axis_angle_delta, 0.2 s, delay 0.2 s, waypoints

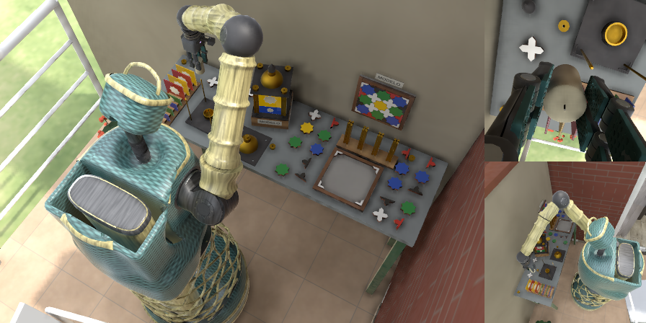R 588 176 236, 1 0 -100, -100 1 -1, 36. Base. Camera -401 -694 1678, 40 29 -87, 49 -87 -6

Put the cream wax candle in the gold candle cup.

position: -4.2 -3.7 0.1; rotation: -0.88 0.38 0.28 0.6; gripper: 3.3
